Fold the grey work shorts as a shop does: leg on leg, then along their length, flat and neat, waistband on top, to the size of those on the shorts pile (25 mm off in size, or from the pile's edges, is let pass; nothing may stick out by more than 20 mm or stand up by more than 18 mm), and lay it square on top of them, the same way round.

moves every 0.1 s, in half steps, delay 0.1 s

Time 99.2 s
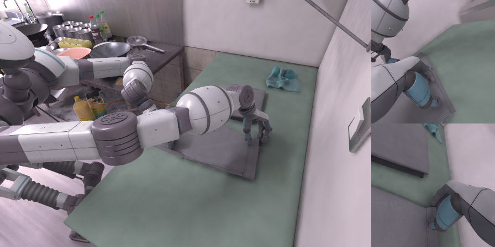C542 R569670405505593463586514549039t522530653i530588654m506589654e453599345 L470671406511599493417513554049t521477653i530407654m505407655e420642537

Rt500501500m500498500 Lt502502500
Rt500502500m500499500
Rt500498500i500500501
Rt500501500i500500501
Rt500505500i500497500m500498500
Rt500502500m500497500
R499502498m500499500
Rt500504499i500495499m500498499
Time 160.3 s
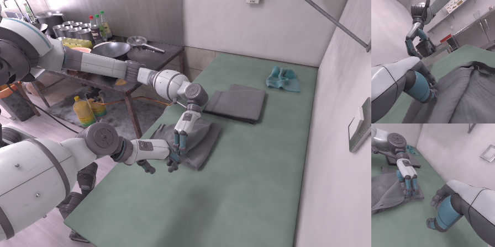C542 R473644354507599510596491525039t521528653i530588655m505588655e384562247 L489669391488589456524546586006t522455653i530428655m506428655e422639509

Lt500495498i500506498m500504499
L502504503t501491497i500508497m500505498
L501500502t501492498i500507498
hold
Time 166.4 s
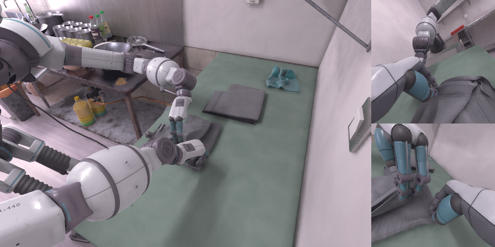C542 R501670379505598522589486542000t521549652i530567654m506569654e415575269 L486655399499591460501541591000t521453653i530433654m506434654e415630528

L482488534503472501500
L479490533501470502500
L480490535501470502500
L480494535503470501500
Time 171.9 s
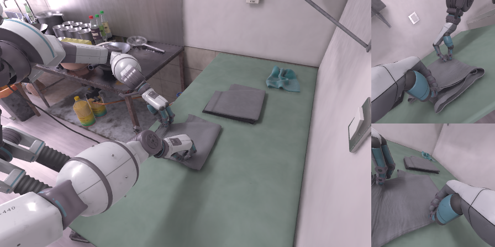C542 R489670386504598521590487542003t522546653i530569655m506569655e413579267 L470665431524596484420529553000t520452653i530434654m506434654e380633555

R514502495 L503504501
R514500495m501501500 L504504499501500502500
R513500494t500500499
R509500496 L502502499501500502500
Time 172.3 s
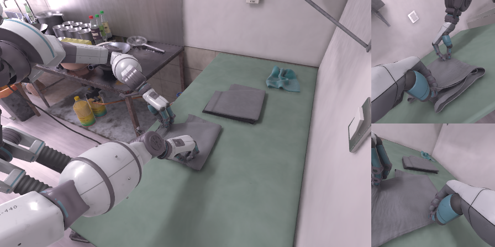C542 R492670385504598522590487542003t522546654i530569655m506569654e414578268 L470666431524596484420528553000t520452653i530434654m506434654e380633554

R506502498t499501499m500501500 L502502499
hold
R502500499
Rt499501500m499501500
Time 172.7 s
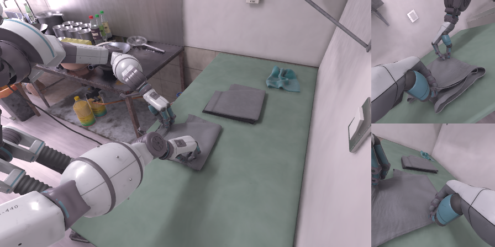C542 R493670384504598521590487542003t522546653i530569655m506570654e414578268 L471666431523596485420528553000t520452653i530434654m506434654e381634554

R500500500
hold
R500500500t499501500
R500490500m500500501 L498500501
R500478500e497484499 L497500502501498502500
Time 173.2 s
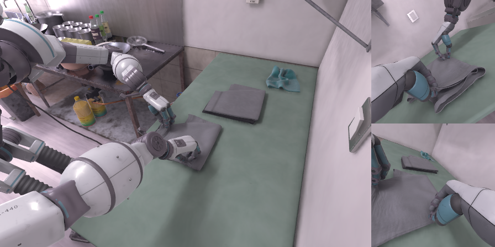C542 R493670384505598521590487542003t521546653i530569655m506570654e414578268 L471666431523596485420528553000t520452653i530434654m506434654e381634554

R492472503499502498500e497480499 L496500505
R483472504496504498500 L496500505502500503500
R470478506493506500500 L495504506
R467468513493506500500 L496498505501500502500
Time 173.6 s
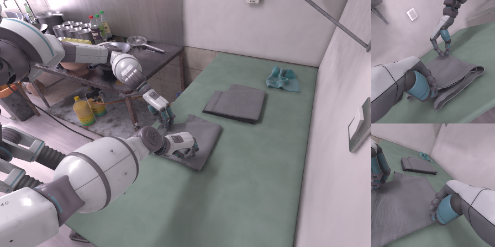C542 R490664385506598519590487540003t521547653i530569655m506570655e413574267 L470666432521597486419526553000t520452653i530434654m506434654e381632554

R460474515493508500500t501500500 L495502506502500503500
R453482523493510500500 L495502506
R446486527491512501500 L495502506502500503500
R439488532489512502500e520490518 L495504506503500505500
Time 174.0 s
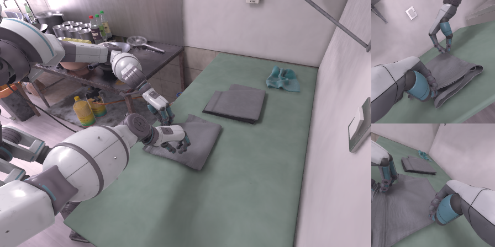C542 R482660388507599515593488536003t521547653i530569655m506570655e413574267 L469666433520597487419524553000t520452653i530434654m506434654e380631555

R435490532489512502500e524490525 L496504505
R432492535492512503500e529490536 L496504505502500503500
R433498536492512503500 L495506503502500503500
R435500537491512501500 L498506504502500503500
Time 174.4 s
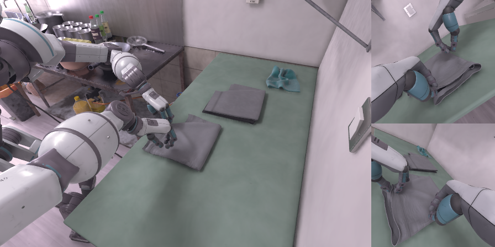C542 R469658394506599508596492528003t522547653i530569655m506570655e417572272 L467667434517598489418521554000t520452653i530434654m506434654e380631555

R439510534491512501500 L498508504502500503500
R448516533493510500500 L498508504
R462526526496506501500 L497508502501500502500
R477530516 L498508501501500502500
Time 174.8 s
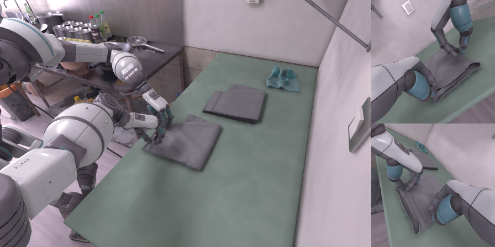C542 R457660400507600502598493521003t522547653i530569655m506570655e425574281 L467669435516598490418519554000t520453653i530434654m506434654e381631555

R489534505e510516515 L498506501501500502500
R495534503498500501500 L498506501501500502500
R498534501 L498508501
R498530501 L500512500
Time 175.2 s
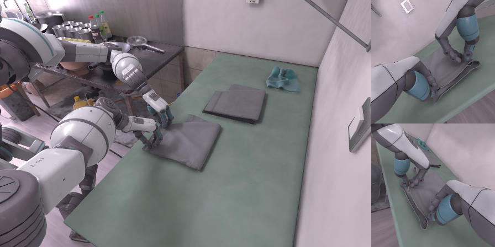C542 R455668402506600501598494520003t522547653i530569655m506570655e428579285 L467670435514598490418517554000t520453653i530434654m506433654e380631555

R500522500 L500512500
R500518500 L500510500
hold
hold
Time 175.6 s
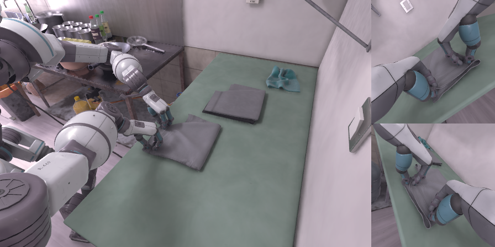C542 R454672402506600501598494521002t522547653i530570655m506570655e428581285 L466671435515598490418518554000t520453653i530434654m506434654e380631555

hold
Rt499499501
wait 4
Rt499498500
hold
hold
hold
R503502498 L503506501
R506502498 L504506499
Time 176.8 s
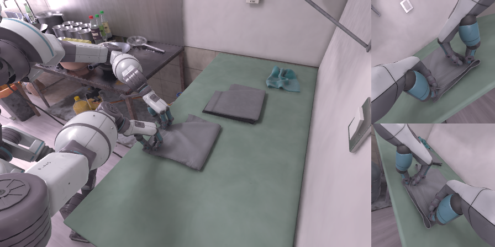C542 R454671402506600501598494521003t521547653i530569655m506570655e428581285 L467672435515598490418518554000t520453653i530434654m506434654e380632555

R508502497 L507506495
R510502493 L509506496
R512502492 L513506494
R512502492 L513506494
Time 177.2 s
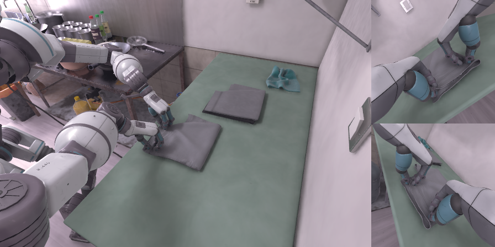C542 R456671401506600501598494520004t521546654i530569655m506570655e428581285 L468672435515598490418517554000t520453653i530434654m506434653e381632554

R513504494 L514506493
R513504494t499500500 L513504494
R512502492t500500499 L513504494
R512502492t499501499 L513506494
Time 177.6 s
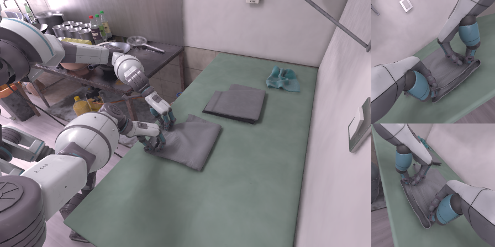C542 R458671400506600501598494521004t521545654i530569655m506570655e427581284 L469672433514599491418517554000t520453653i530434654m506435653e383633552

R510504493 L512506492
R509502496 L510504493
Rt499501500
hold
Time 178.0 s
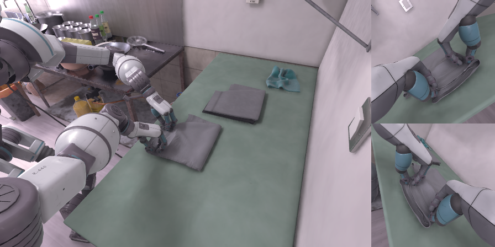C542 R459671399506600501598494520004t521546653i530569655m506570655e426581283 L471672432514599491418517554000t520453653i530434654m506435653e384634551

hold
R503502501501500494500t499499500i500502500m500502500
R507500500503500491500
R510500500503500491500t499495500i500505500m500505500
R510500500502502492500t500498500i500502500m500501500
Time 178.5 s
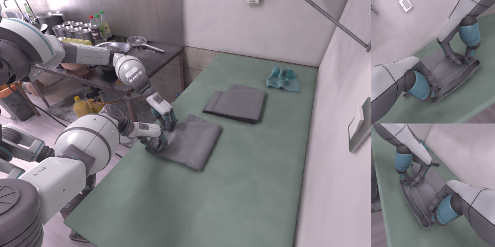C542 R460671399509600502597491520006t521544653i530571655m506571655e426582282 L471672432514599491418517554000t520453653i530434654m506435653e384634551

R510500500t500496500i500504500m500504500
R510500500499502496500i500501500m500501500
R511500502t500495499i500505500m500505500
R509502503t500499499i500501500m500501500
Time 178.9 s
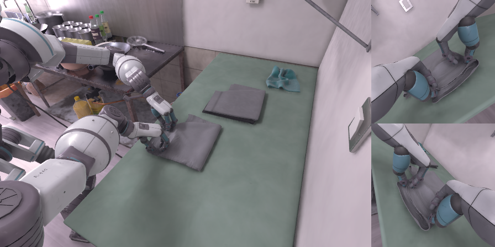C542 R462671399513599502597487519015t521539654i530574655m506575655e426582282 L471672432514599491418517554000t520453653i530434654m506435653e384634551

R511500502501502502500t500496499i500504500m500504500
R510502500499502503500t500498500
R510502500499502503500t501495500i500506500m500506500
R511502502499502503500t501498500i500503500m500503500
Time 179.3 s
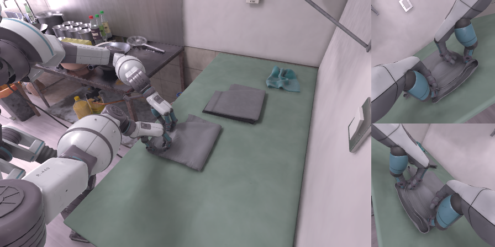C542 R464671399512599502598487518023t521535653i530578655m505578655e427582283 L471672432514599491418517554000t520453653i530434654m506435653e384634551

R511500502499502503500t501495500i500505500m500505500e506486505
R510502500499502503500t501498500i500502500m500502500e506490508
R512502499499502503500t500495500i500505500m500505500
R512502499t500497500i500502500m500503500
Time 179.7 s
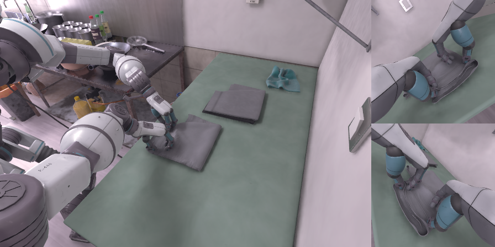C542 R465671400511599502598489517033t521530653i530583655m505583655e428581285 L471672432514599491418517554000t520453653i530434654m506435653e385634551

R510502500499500503500t500495500i500505500m500507500
R510502500499500503500t500498500i500502500
R511502502499502503500t500495500i500505500m501508500
R511502502t500498500i500503500
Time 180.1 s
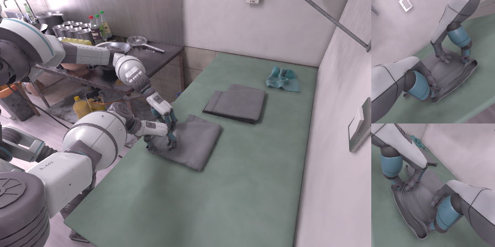C542 R467671400508600501598491516042t522525653i530587655m505588654e428580285 L471672432514599491418517554000t520453653i530434654m506435653e385634551

R510502500t500495500i500506500m501508500
R510502500500502500500t500498500i500503500
R510502500t500495500i500507500m500508500
R510502500499502503500m499505500
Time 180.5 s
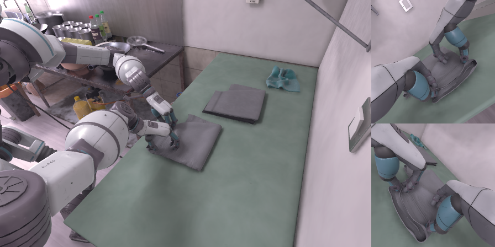C542 R469671400508600501599492515054t522520653i530592655m507596654e429580286 L471672432514599491418517554000t520453653i530434654m506435653e385634551

R512502499t500494500i500509500m499507500
R512502499t500496500m499504500
R510502500500502500500t500494500i499509500m500507500
R510500500i499505500
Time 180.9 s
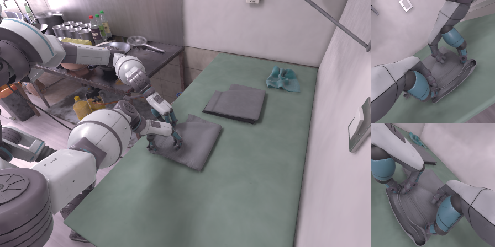C542 R471671400506600501599494514066t522514653i530600655m506602654e429580287 L471672432514599491418517554000t520453653i530434654m506435653e385634551

R510502500500502500500t500494500i500507500m500508500
R510502500t500495499i500504500
R510502500501502502500t500493499i500508500m500508500
R512502499t500490499i500507500m500509500
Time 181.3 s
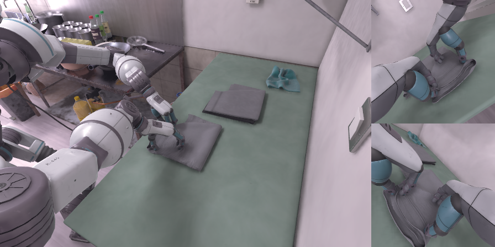C542 R473671400506600501599494513080t521508653i530607655m506610654e430580287 L471672432514599491418517554000t520453653i530434654m506435653e385634551

Rt500487499i500510499m500512499
Rt500485499i500513499m500515499
Rt500484499i500516499m500516499
Rt500487499m500516499
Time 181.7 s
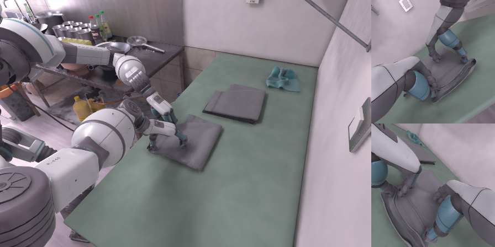C542 R474671400505600501599494512102t521496652i530617654m506620654e430580287 L471672432514599491418517554000t520453653i530434654m506435653e385634551

Rt500491498i500509499m500513499
Rt501497498i500504499
Rt501501500i500499501m500505500
R503502501t500502500i500496501m500501500
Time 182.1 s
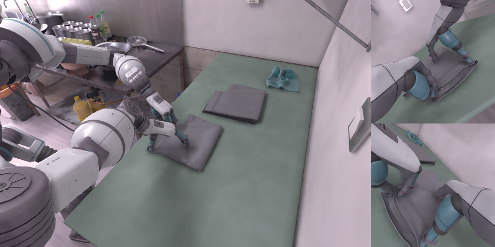C542 R474671400505600501599494512119t522484651i530631653m506635653e430580287 L471672432514599491418517554000t520453653i530434654m506435653e385634551

Rt500503501m500499500
Rt500504500m500498500
Rt500506501m500497500
Rt500508502m500496501
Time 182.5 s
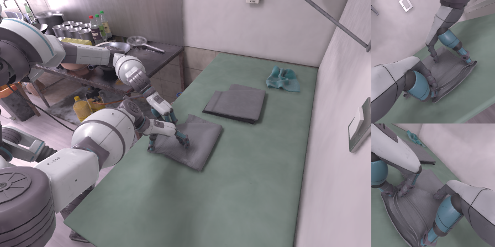C542 R474671400506600501599494512119t522487651i529622656m506633653e430580287 L471672432514599491418517554000t520453653i530434654m506435653e385634551

Ri501506498m500496501
Ri501505499m500496501
hold
Ri500504499m500497500
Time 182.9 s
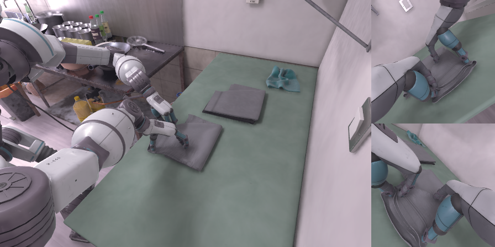C542 R474671400505600501599494512113t522493653i530625655m506628654e430580287 L471672432514599491418517554000t520453653i530434654m506435653e385634551

hold
hold
R502496499m499499500 L503498501
R502490499m499500500 L503492501e504490502
R502482499 L501486502
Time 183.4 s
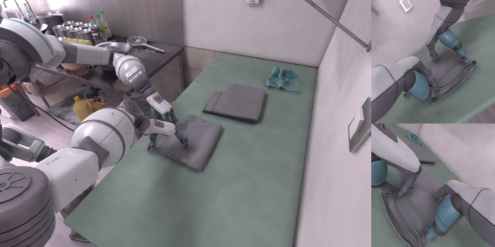C542 R474670400505600501599495512113t522493653i530627655m506626654e430580287 L471671432514599491418517554000t520453653i530434654m506434654e385634551

R500478500t500499500m500501500 L498484504t502492498
R498472501t499496500 L492488506t502495498i500502499m500499500
R500468500t499497500i500498500m501499500 L490492507t501498500i500499500m500498501
R501470497500502500500 L487496509t501504500i500493500m500493501
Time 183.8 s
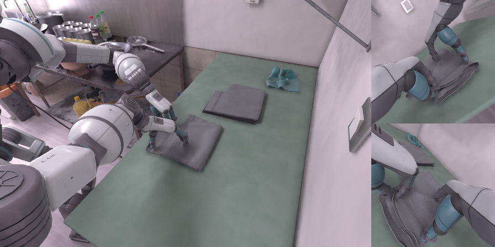C542 R474665400506600501599494512115t522491653i530627655m505627654e429577287 L470669433514599491418517554000t520453653i530434654m506433654e385632552

R500474493t500503500i500500499m500498500 L485498510t501502500i499496500m500496500
R499474488502502499500i500501498m500497500e490478485 L481498511503500505500t501505500i499493500m500493500
R500470483503502498500t500504500i500503498m500495500 L479498512505500511500t500502500i500498500m500498500
R501468480504504499500t500504500m500495500 L479494512506500513500t500504500i500496500m500496500
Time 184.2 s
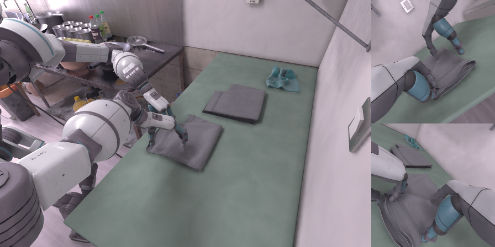C542 R474660398506600502599494511109t522493653i530622656m506624654e428573285 L467668435513599492417515554009t521456653i529427654m506427654e382630554

R504468478t500504500i500498499m500495500 L479488512504500509500t500502500i500499500m500499500
R506472474503506501500t500505500i500495500m500495500 L483480511503500508500t500505500i500495500m500496500
R507476468504508499500t500505500i500494500m500495500 L489474512t500502500i500498500m500499500
R511478463504508499500t500505500i500494500m500495500 L497468509499500506500t500505500i500495500m500496500
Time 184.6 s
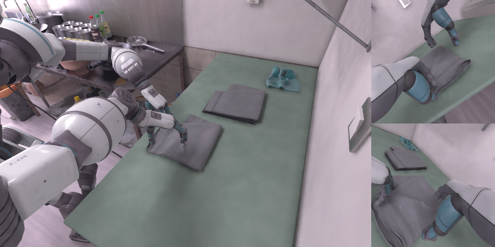C542 R475653394507600504600493507099t522499653i530619654m506618654e424570280 L463665438506600494416508554016t521460653i530424654m506424654e383627556

R517478457503510501500t500505500i500494500m500495500 L500464507t500502500i500499500m500498500
R525480451504510502500t500505500i500494500m500495500 L512458507498500504500t500505500i500496500m500495500
R530482448504510502500t500503500i500498500m500499500 L523458509496498505500t500501500i500499500m500498500e516478499
R530486445506512501500t500505500i500497500m500499500 L541456506496496505500t500504500i500495500m500495500e527480494
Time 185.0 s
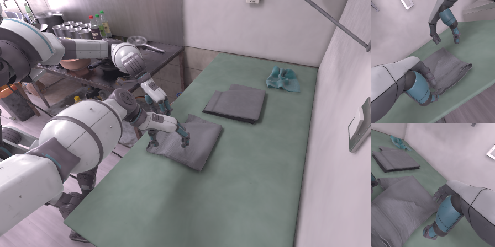C542 R479649385506600507600494500087t522505653i530612654m506612654e418569273 L464657439504600493416507554023t521464653i530420654m506420654e383624557

R533486446504512499500t500503500i500497500m500497500 L554458504496496505500t500501500i500498500m500499500
R534490447504512502500t500506500i500494500m500495500e474494472 L560466503496496505500t500505500i500495500m500496500
R537492451504510502500t500505500i500494500m500494500e479490480 L562476502498496504500t500502500i500499500m500499500
R537494455503510501500t500505500i500494500m500495500 L563486500498496504500t500505500i500496500m500495500
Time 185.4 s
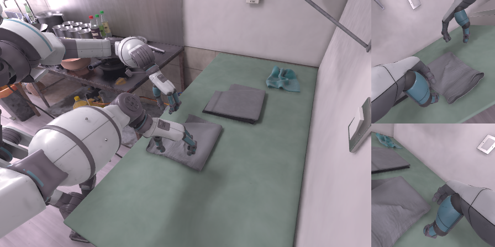C542 R486647374506599510600495492078t522509653i530607654m506608654e412568267 L474650440500599490414505552030t521467653i530416654m506417654e390621555

R535494459503510501500t500505500i500494500m500495500 L564488498t501501500i500499500m500499500
R535496462503510501500t500505500i500494500m500495500 L564492498498496501500t501505500i500496500m500496500
R534498465503510501500i500495500m500495500 L562494494498496501500t500502500i500499500m500499500
R532496469502510499500t500504500m500495500 L560496493497496502500t500505500i500495500m500495500e531500471
